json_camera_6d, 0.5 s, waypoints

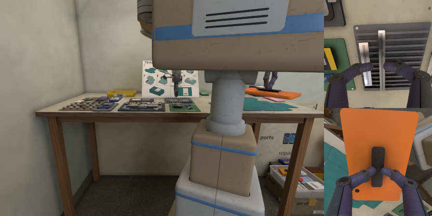R 489 -97 752, -1 97 25, -80 15 -58, 10, tips 0 -13 144, 0 14 145. L 90 -74 1066, 0 97 25, 0 -25 97, 18, tips 0 18 130, 0 -16 131. Base. Camera 1029, 1 -97 -25
{"right": {"position": [0.489, -0.097, 0.752], "rotation": [0.601, 0.205, -0.772, -0.799, 0.146, -0.583], "gripper": 0.010, "thumb": [0.000, -0.013, 0.144], "index": [0.000, 0.014, 0.145]}, "left": {"position": [0.090, -0.074, 1.066], "rotation": [-1.000, -0.003, -0.005, -0.004, -0.252, 0.968], "gripper": 0.018, "thumb": [0.000, 0.018, 0.130], "index": [0.000, -0.016, 0.131]}, "base": [0.000, 0.000, 0.000]}

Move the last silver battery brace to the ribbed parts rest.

{"right": {"position": [0.488, -0.097, 0.752], "rotation": [0.601, 0.205, -0.772, -0.799, 0.147, -0.583], "gripper": 0.000, "thumb": [0.000, 0.023, 0.119], "index": [0.000, -0.035, 0.103]}, "left": {"position": [-0.055, -0.054, 0.932], "rotation": [-1.000, -0.002, -0.004, -0.004, -0.249, 0.968], "gripper": 0.017, "thumb": [0.000, 0.017, 0.130], "index": [0.000, -0.016, 0.130]}, "base": [0.000, 0.000, -0.001]}
